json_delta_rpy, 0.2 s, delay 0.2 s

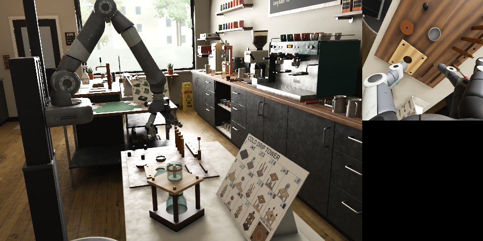R 492 -44 986, 3 1 -100, 88 47 3, 77, tips 0 -51 176, 30 124 157, 0 49 178, -30 119 162. Base. Camera 119 -1527 1427, 30 92 -25, 95 -32 -4

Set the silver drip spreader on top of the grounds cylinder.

{"arm": {"position": {"x": 5.6, "y": 29.1, "z": -34.3}, "grip": 0.51}}
